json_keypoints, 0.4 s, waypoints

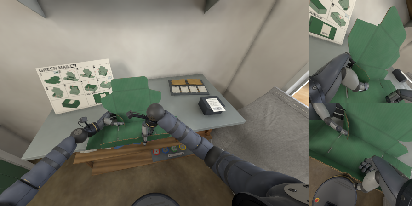R 421 -5 870, -46 22 -86, 88 1 -47, 45, tips 15 17 125, 21 80 125, 4 74 125, -13 73 121, -28 93 108. L 564 114 898, 2 -96 -26, -100 -2 0, 64, tips 15 -7 125, 21 -87 126, 4 -84 125, -13 -83 122, -28 -85 109. Base. Camera 126 -13 1429, 70 -11 -70, -16 -99 0
{"right": {"points": [476.5, -31.4, 973.1, 392.1, -5.4, 885.6, 449.5, -4.7, 854.7], "thumb": [14.6, 16.6, 125.2], "index": [21.2, 79.5, 124.5], "middle": [4.5, 73.9, 124.5], "ring": [-12.8, 73.4, 121.2], "little": [-27.7, 92.8, 108.0]}, "left": {"points": [562.1, 230.2, 929.0, 522.5, 113.6, 897.4, 606.4, 115.2, 897.7], "thumb": [15.1, -6.5, 124.6], "index": [21.1, -87.2, 125.5], "middle": [3.9, -83.8, 125.4], "ring": [-12.8, -83.5, 121.9], "little": [-27.7, -85.4, 109.5]}, "base": [0.0, 0.0, 0.000]}

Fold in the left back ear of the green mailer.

{"right": {"points": [481.6, -33.8, 957.2, 391.3, -6.6, 875.2, 451.4, -5.5, 839.3], "thumb": [14.9, 18.3, 125.2], "index": [22.6, 91.8, 124.7], "middle": [4.4, 74.4, 124.7], "ring": [-12.9, 73.6, 121.2], "little": [-32.4, 99.1, 104.3]}, "left": {"points": [579.2, 259.0, 927.6, 546.3, 142.5, 896.0, 616.9, 143.9, 896.0], "thumb": [15.3, -16.3, 124.6], "index": [21.1, -80.9, 125.5], "middle": [3.9, -82.4, 125.6], "ring": [-12.8, -84.7, 121.9], "little": [-27.9, -86.8, 109.4]}}
